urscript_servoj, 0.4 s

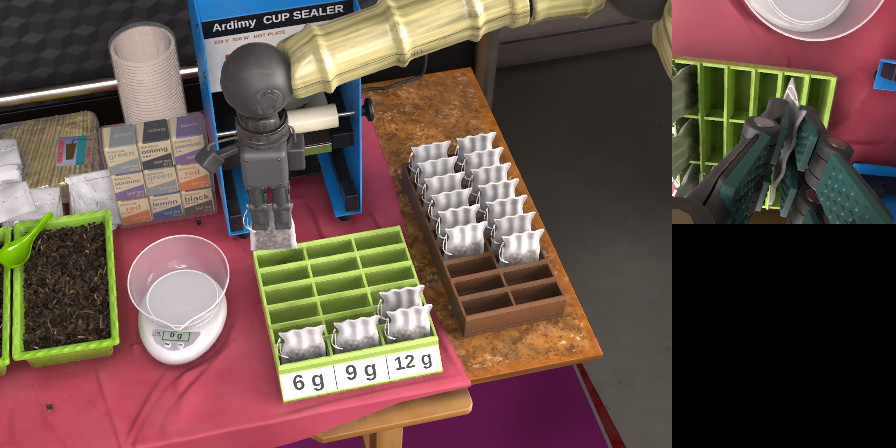R joints 120 34 61 89 114 81 16, 810 -177 188, 0 0 -100, 51 -86 0, 7. Torso joints 422. Base. Camera 235 640 1274, 34 -58 -74, -87 -48 -2
servoj([2.0881, 0.5945, 1.0711, 1.5552, 1.9984, 1.4209, 0.2813])
rq_move(239)
set_torso([0.422])
set_base([0.000, 0.000, 0.0000])

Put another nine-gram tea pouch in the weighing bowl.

servoj([2.0117, 0.4230, 1.0839, 1.2903, 2.0315, 1.4296, 0.2785])
rq_move(241)
set_base([0.000, 0.000, 0.0002])
